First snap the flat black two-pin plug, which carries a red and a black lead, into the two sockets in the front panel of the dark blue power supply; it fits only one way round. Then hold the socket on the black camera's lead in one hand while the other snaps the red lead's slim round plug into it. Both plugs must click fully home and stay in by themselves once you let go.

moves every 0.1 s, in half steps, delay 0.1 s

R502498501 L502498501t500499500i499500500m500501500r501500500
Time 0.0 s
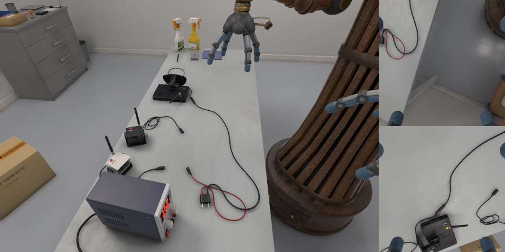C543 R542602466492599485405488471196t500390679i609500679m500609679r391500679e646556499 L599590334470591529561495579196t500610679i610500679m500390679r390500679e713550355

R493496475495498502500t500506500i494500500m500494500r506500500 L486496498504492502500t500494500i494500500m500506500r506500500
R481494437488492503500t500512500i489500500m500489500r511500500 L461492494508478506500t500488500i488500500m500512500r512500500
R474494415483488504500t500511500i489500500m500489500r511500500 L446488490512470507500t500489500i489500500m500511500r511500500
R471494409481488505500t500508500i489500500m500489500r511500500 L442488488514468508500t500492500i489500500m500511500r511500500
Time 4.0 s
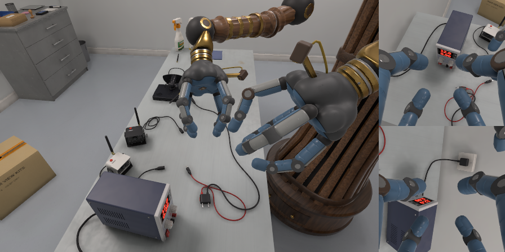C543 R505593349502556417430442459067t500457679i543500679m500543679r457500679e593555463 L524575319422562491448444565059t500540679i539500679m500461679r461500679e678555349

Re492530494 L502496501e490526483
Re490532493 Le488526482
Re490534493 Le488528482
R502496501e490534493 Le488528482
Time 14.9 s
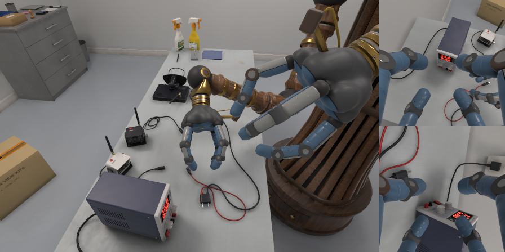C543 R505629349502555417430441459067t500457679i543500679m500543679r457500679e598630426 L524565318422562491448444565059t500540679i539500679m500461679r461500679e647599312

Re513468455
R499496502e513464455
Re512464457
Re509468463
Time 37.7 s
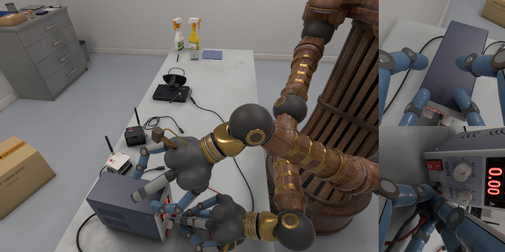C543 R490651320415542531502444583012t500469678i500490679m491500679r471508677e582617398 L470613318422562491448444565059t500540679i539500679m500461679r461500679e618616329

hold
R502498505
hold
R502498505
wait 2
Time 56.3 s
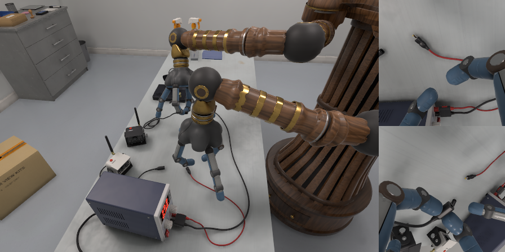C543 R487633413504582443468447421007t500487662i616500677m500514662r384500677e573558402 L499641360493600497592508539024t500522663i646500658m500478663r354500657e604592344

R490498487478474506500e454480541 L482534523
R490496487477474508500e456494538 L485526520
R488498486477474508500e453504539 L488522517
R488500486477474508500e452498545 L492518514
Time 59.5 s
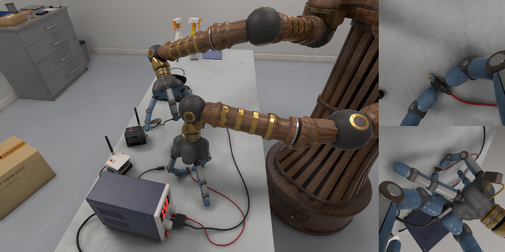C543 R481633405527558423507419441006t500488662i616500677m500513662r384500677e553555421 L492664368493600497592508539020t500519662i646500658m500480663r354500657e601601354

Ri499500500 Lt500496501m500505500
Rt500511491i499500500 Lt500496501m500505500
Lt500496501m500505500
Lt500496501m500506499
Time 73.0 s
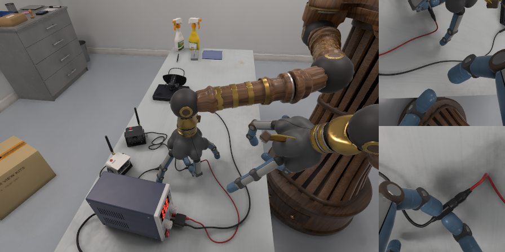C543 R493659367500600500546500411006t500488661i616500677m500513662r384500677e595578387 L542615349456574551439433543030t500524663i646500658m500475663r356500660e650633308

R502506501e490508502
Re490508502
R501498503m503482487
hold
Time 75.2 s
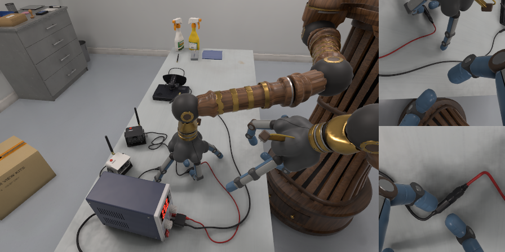C543 R493661367500600500546500411023t500479662i638500664m500521662r362500664e596579387 L542615350456574551439433543030t500524663i646500658m500475663r356500660e649633308

R499444506i508500494r493500494
R503422514496500505500r496500497e506458501
R504422530491500511500e530448496
R507426544489500515500
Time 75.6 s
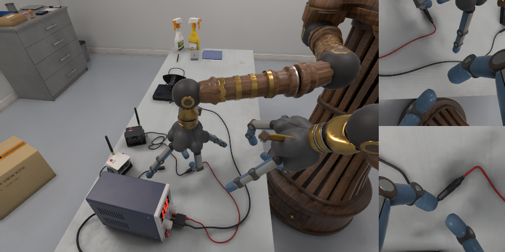C543 R493647371495600496546499411023t500479663i646500658m500521663r354500657e600570386 L542615350456574551440433543030t500524663i646500658m500475663r356500660e649633308

R507430551488500517500
R504432552486500518500
R504434552486500518500e532458501
R504448541492500514500e523470501
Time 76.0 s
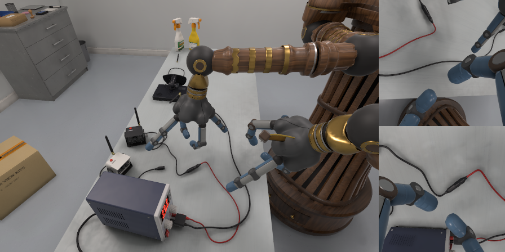C543 R494631381482597485547495412023t500479663i646500658m500521663r354500658e611559385 L542615350456574551439433543030t500524663i646500658m500475663r356500660e649633309

R503476519e506492501
hold
R499502502
hold
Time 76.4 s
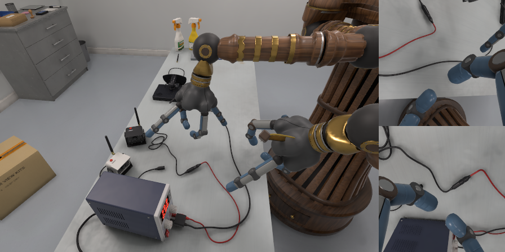C543 R494628383479597485547496412023t500479663i646500658m500521663r354500658e613558385 L542615350456574551439433543030t500524663i646500658m500475663r356500660e649633309

hold
hold
R501498503
hold
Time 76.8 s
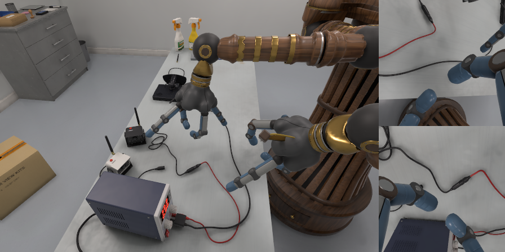C543 R494628383479597485547496412023t500479663i646500658m500521663r354500658e613558385 L542615350456574551440433543030t500524663i646500658m500475663r356500660e649633308

hold
hold
hold
hold
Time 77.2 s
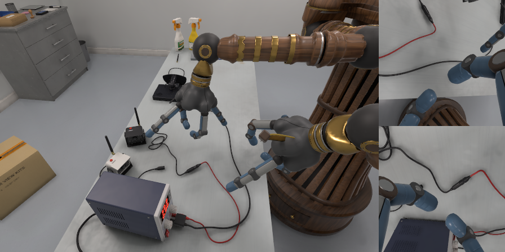C543 R494628383479597485547496412023t500479663i646500658m500521663r354500658e613558385 L542615350456574551439433543030t500524663i646500658m500475663r356500660e649633308

hold
hold
hold
hold
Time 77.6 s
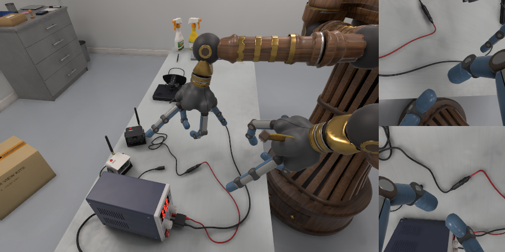C543 R494628383479597485547496412023t500479663i646500658m500521663r354500658e613558385 L542615350456574551439433543030t500524663i646500658m500475663r356500660e649633308

done
